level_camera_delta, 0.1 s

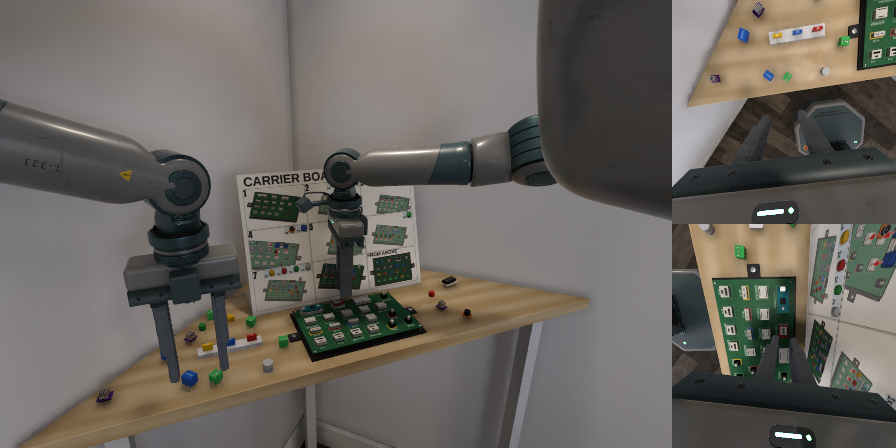R 16 391 717, 0 100 0, -20 0 98, 20. L -192 353 429, 0 100 0, 94 0 35, 53. Base. Camera 449, 0 32 95, 100 0 0

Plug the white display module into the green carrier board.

R544493518499551500508 L500500500 B500500500
